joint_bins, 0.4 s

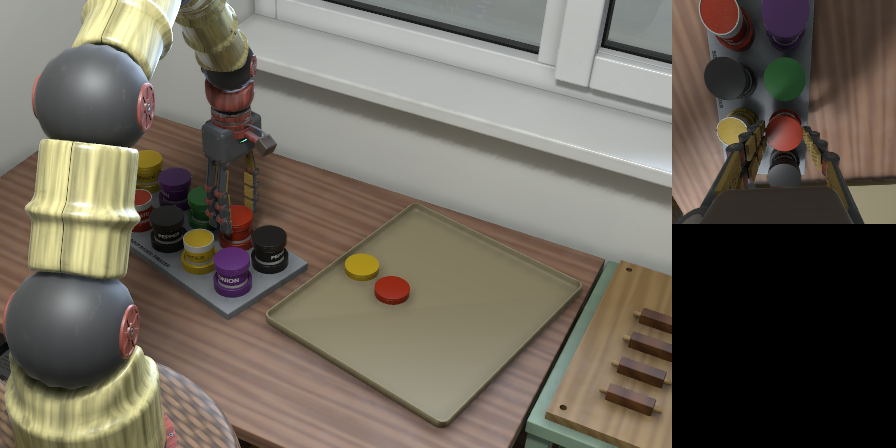R joints -36 35 31 73 0 42 -58, 560 388 84, -1 -1 -100, 100 8 -1, 59. Torso joints 282. Base. Camera -318 -705 1117, 57 56 -60, 71 -70 2

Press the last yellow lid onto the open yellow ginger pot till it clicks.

128 128 128 128 128 129 128 131 128 128 128 128
